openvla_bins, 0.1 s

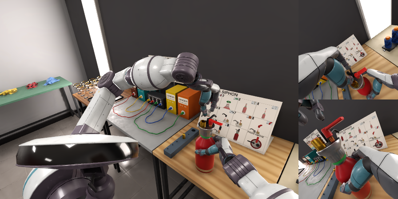R 278 233 807, -51 22 83, 75 -36 55, 85, tips 22 5 153, 30 110 154, 6 111 154. L 263 47 715, 14 88 45, -78 37 -49, 14, tips 21 -34 153, 23 -83 155, 9 -55 93. Base. Camera 1577, -11 -90 -43

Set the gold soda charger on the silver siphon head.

128 128 128 128 128 128 151 128 128 128 128 128 128 128 128 128 123 129 145 128 128 128 30 128 128 128 128 128 128 128 128 128 128 128 128
